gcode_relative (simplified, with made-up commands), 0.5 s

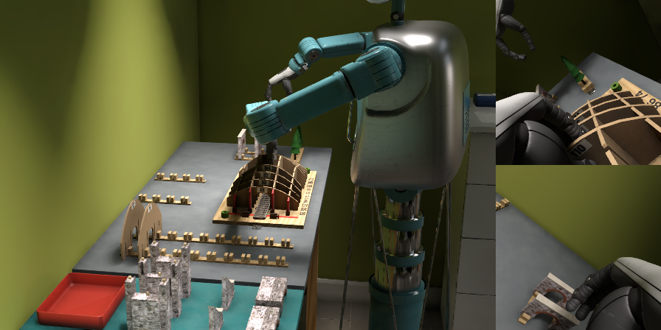R 501 -358 194, 0 0 -100, 100 1 0, 26, tips 15 27 124, 24 67 126, 7 67 126. L 424 -46 92, -1 -11 -99, -21 97 -11, 10, tips 16 -35 124, 24 -60 126, 7 -60 125. Base. Camera -295 2091 817, 33 -89 -31, -94 -35 0

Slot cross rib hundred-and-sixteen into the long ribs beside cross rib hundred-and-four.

T1 G91 G1 X0.0 Y0.0 Z0.0 A0.0 B0.0 C0.0 S25.8
T2 G91 G1 X0.1 Y0.3 Z30.8 A0.0 B0.0 C0.0 S11.8
T2 M100 (thumb) -1.0 1.0 0.0
T2 M100 (index) -0.1 0.3 -0.9
T2 M100 (middle) -1.2 4.7 -1.2
